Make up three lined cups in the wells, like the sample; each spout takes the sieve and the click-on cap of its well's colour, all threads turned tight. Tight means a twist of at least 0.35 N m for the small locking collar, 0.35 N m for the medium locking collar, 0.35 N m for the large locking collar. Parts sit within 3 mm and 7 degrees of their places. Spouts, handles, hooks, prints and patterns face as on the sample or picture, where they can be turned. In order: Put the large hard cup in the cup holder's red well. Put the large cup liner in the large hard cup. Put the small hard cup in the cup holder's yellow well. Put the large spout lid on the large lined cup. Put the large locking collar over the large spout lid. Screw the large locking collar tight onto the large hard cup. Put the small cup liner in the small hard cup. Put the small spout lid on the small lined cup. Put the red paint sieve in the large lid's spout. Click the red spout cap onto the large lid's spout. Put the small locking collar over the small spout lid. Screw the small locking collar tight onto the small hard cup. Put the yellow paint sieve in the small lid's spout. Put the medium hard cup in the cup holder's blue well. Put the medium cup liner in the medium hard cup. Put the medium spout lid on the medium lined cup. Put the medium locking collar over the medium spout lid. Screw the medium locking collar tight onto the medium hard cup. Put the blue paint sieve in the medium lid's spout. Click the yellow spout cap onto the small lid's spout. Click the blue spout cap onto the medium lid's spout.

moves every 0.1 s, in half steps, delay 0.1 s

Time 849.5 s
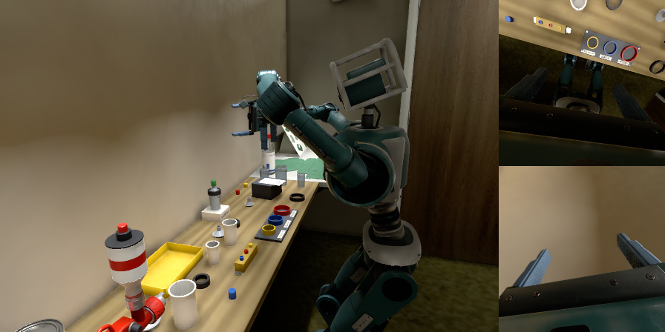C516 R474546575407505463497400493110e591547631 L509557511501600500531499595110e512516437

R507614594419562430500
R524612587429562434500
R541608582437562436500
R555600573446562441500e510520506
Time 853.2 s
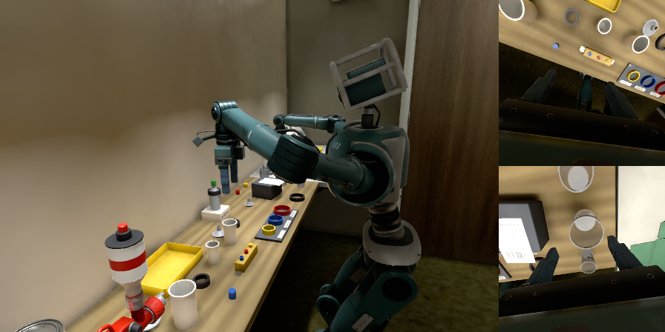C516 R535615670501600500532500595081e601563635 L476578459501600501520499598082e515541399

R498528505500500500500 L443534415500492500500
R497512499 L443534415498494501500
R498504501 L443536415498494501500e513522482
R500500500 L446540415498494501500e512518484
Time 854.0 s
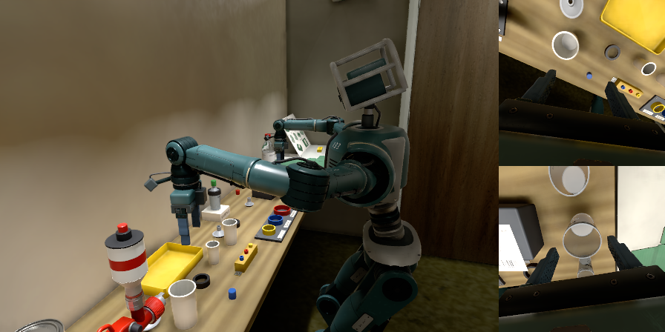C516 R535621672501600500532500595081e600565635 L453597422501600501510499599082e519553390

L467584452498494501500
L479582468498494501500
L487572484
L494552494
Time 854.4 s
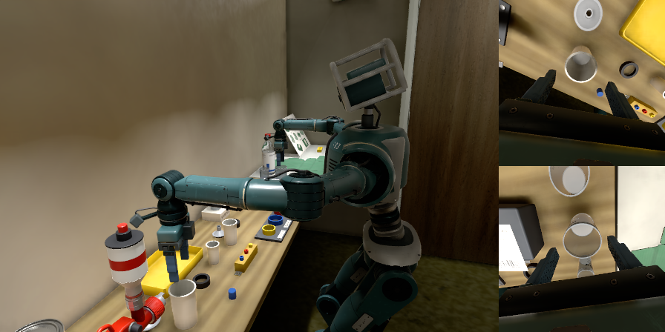C516 R535621672501600500532500595081e600565635 L447615413501600500506500600082e518558390

L499530498501500502500
L500514500
hold
hold
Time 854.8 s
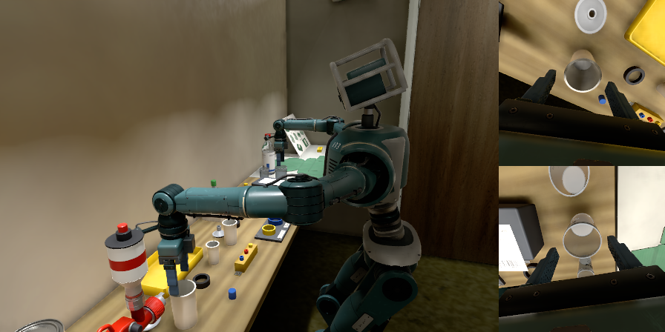C516 R535621672501600500532500595081e600565635 L447621412500600500506500600082e518560390

hold
R500508500
R500518500
R500528500
R502534499
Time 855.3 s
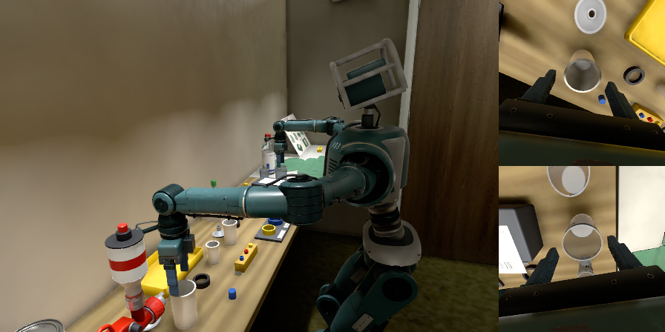C516 R535623672501600500532500595081e600565636 L447621413500600500506500600082e518560390

R502532499
R501526502
R500516500
R500510500
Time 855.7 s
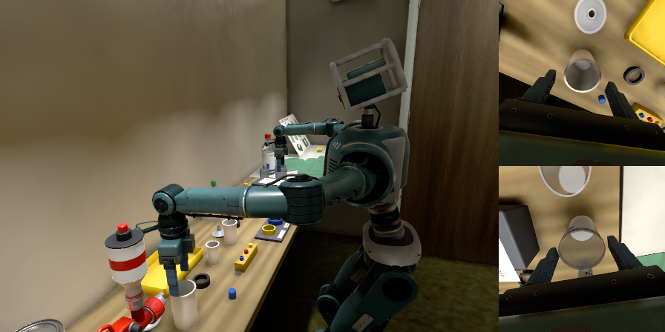C516 R535629672501600500532500595081e600567636 L447621413500600500506500600082e518560390

R500506500
R500504500500500500484
hold
hold
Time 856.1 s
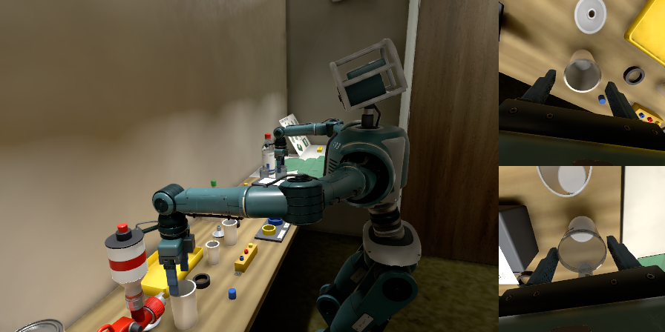C516 R535631672501600500532500595075e600567636 L447621413500600500506500600082e518560390

hold
R500498500
R500490500
R500478500501498502497
R499462498501490502500
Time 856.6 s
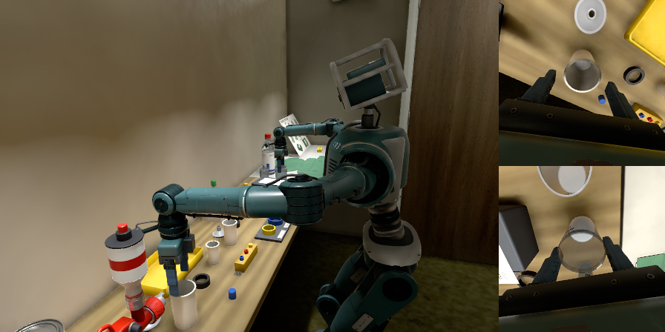C516 R535630672501600500532500595067e600567636 L447621413500600500506500600082e518560390

R499446494500480500500
R499426480499462498500
R496414463502444499500
R494420438502434499500e515478499
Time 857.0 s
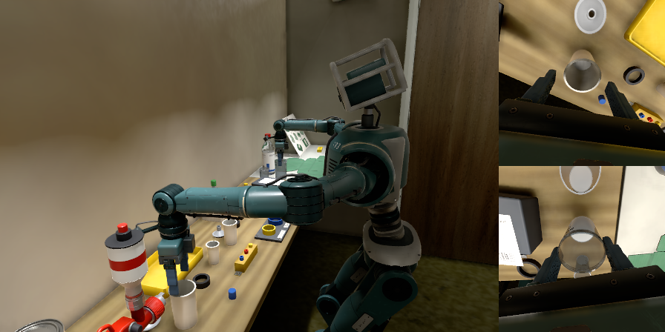C516 R535618670501600500517500599067e601565636 L447621413500600500506500600082e518560390

R493434418499432498500
R491452403499430498500
R491470394500430500500
R491484389498432501500
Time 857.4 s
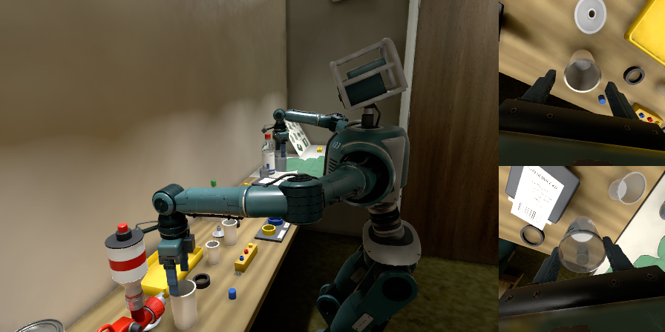C516 R533604653501600501466499594067e604562635 L447621413500600500506500600082e518560390

R490492388497432499500
R490498388499430498500e486490499
R489502386499430498500
R490500388497430499500
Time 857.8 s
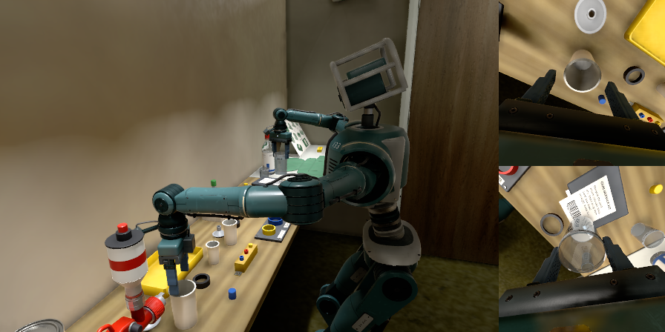C516 R530601629501600501423500564067e604561635 L447621413500600500506500600082e518560390

R490502388497430499500
R490502388498432501500
R490504388498432501500e448482491
R490510388499430498500e440480489
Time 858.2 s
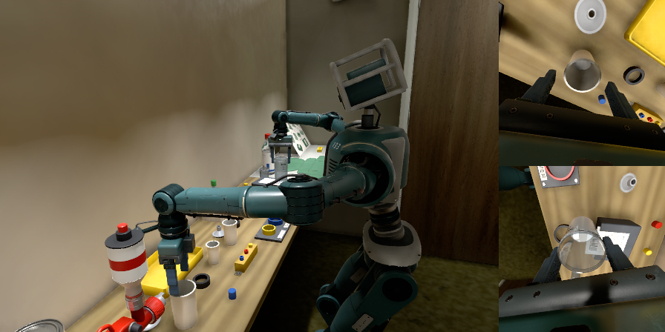C516 R528601605500600501401500517067e595559635 L447621413500600500506500600082e518560390

R491518389499430498500
R491532394497432499500
R490546405498434501500
R495560430498444501500
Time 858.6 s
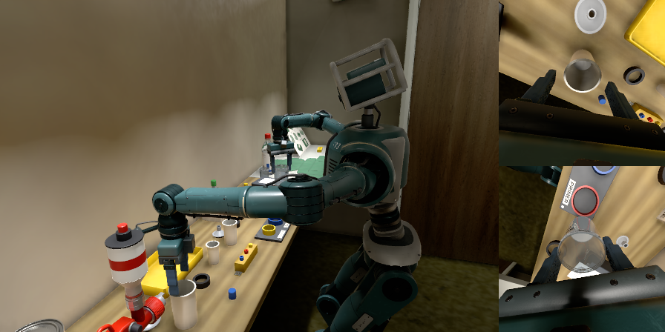C516 R526606580501600500406501465067e581556631 L447621413500600500506500600082e518560390

R498564458500460500500
R500552482500478500500e484512495
R499534494e496508500
hold
